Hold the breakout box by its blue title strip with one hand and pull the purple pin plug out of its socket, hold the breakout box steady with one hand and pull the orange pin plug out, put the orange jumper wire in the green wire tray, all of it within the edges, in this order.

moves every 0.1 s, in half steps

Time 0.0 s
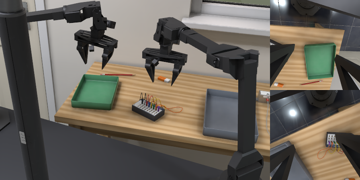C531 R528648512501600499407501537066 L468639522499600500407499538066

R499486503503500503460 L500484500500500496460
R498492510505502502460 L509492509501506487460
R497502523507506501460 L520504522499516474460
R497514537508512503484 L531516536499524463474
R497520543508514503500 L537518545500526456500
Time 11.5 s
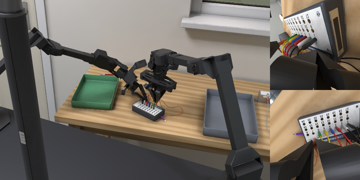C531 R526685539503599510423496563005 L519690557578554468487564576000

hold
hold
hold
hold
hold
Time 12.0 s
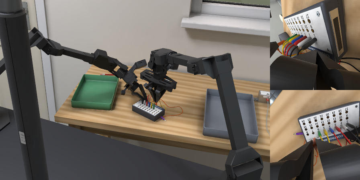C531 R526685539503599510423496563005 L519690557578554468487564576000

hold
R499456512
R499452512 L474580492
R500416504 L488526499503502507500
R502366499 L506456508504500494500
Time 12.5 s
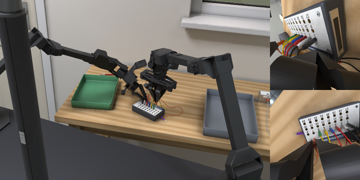C531 R526684538503599510423496563005 L519690557578554468487564575000

R504320494517498510500 L505432511
R505298491527496516500 L497424517507500495500
R507290490534494522500 L467406525510500502500
R510288487537494523500 L432388534514500511500
R514294483536492521500 L409386523514492516500
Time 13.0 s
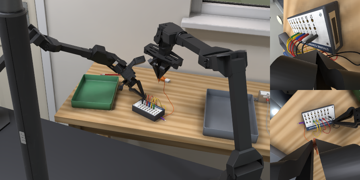C531 R527653536495597522421483559005 L515685558574559468483562577000

R514296483536492521500 L402398502511480515500
R513294481537492523500 L403414473508472514500
R513296479537494525500 L402426447508470512500
R496310491535494524500 L396430434508470512500
R471328509534494522500 L391432432508470512500
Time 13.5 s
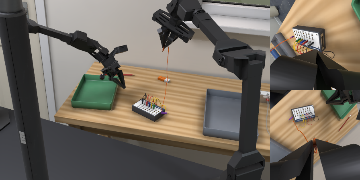C531 R529619534481590540423461550005 L493674554569571483460556573000

R448362516534492522500 L388434434506468513500
R432404519534492522500 L388438436506468513500
R418454528532492523500 L389442431506468515500
R408486543531492521500 L389446427506472515500
R387500557530492519500 L389446427506472515500
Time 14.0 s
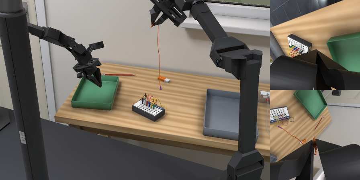C531 R516603539467575557427441536005 L470666540560580499436549559000

R367498565533492520500 L389448431509474516500
R353490567537492523500 L386450435507472516500
R347486570539490524500 L387450438509474516500
R362496563537490523500 L413458456508480512500
R383504556534492522500 L448472477
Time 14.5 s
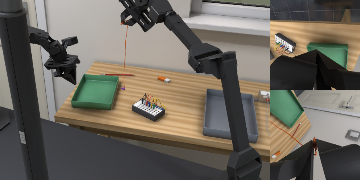C531 R491607552456559568434428520005 L450659527549587511420540544000

R406514548531494521500
R418524543530494519500
R429540538528494518500
R435558531524494514500
R453554518519496513500
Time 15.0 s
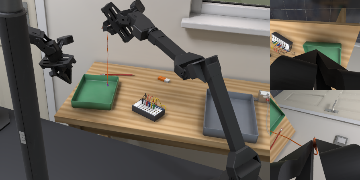C531 R472617563446539575443418502005 L446658526546588514417536543000

R477536502516498512500
R492510492513498510500
hold
hold
hold
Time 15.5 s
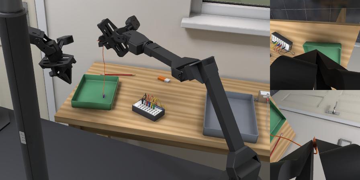C531 R468630564445535576445416498005 L446658526546588514417536543000

hold
hold
hold
hold
hold
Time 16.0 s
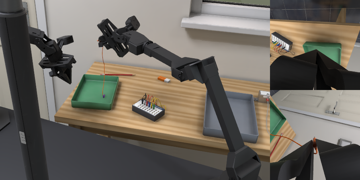C531 R468630564445535576445416498005 L445658526546588514417536543000

hold
R502500499498500496500
R496560506485502485500
R496606506474502476500
R497628503469502474500
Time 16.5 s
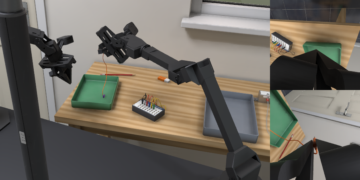C531 R468643565449548572438422508005 L445658526546588514417536543000

R498620496472502475500
R498612495472502477500
R498610495476502480500
R497608497482502484500
R495606502486502489500
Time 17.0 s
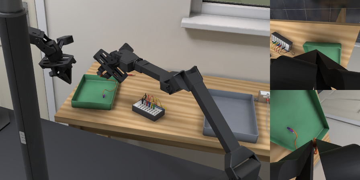C531 R469672563460569560427436523005 L445658526546588514417536543000

R493604505490502491500
R495600504493502494500
R496588500497500497500
R494560501
R494540501
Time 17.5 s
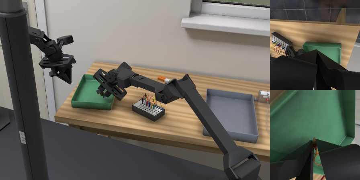C531 R469693563464574556424441528005 L445658526546588514417536543000

R496518500
hold
hold
hold
hold
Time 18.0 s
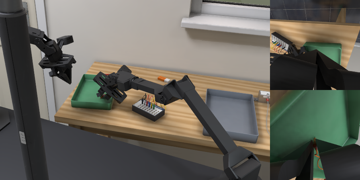C531 R469696563463573557424441527005 L445658526546588514417536543000

R497490499503500501510
hold
hold
hold
R493472503
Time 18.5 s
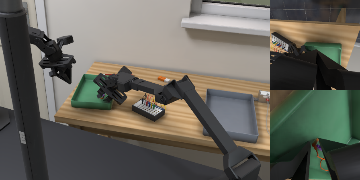C531 R469697563464574557424441528015 L445658526546588514417536543000

R494428501507500506500
R497378497510500507500
R506338484510500509500
R516310473
R528316455511500510500
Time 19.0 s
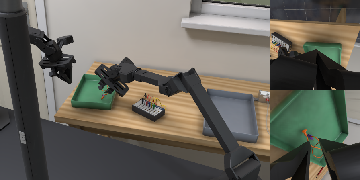C531 R472682560463573557424441528015 L445658525546588514417536543000

R535340445
R526376456
hold
hold
hold
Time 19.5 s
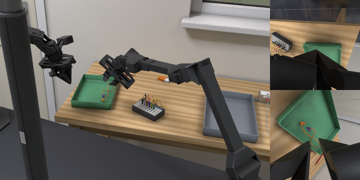C531 R476671553463573558425440528015 L445658525546588514417536543000

hold
hold
R495442502
hold
hold
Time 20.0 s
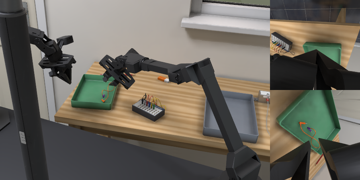C531 R476671553463573558425440528015 L445658525546588514417536543000

hold
hold
hold
hold
hold
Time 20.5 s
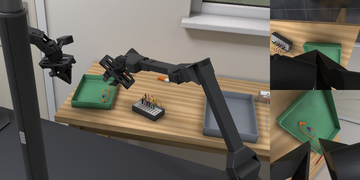C531 R476671553463573558425440528015 L445658525546588514417536543000

hold
hold
hold
hold
hold
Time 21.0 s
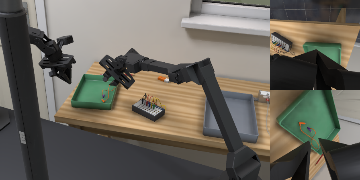C531 R476671553463573558425440528015 L445658525546588514417536543000

hold
hold
hold
hold
hold
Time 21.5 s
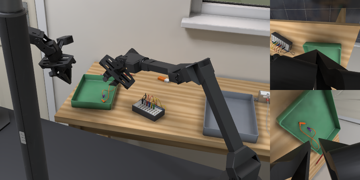C531 R476671553463573558425440528015 L445658525546588514417536543000

done
